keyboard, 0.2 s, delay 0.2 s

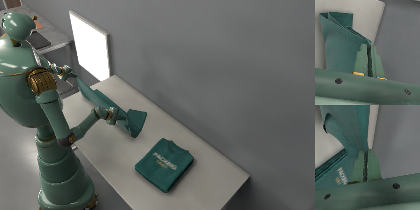R -162 1247 1192, 73 57 37, 23 -72 65, 4. L -600 1246 1644, 55 64 53, 46 -76 45, 5. Base. Camera 1496, 4 68 73, 100 -5 0

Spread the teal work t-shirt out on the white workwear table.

R> a18 f25 s17 k1 j1 z2 L> a18 f24 s18 k2 j1 z2
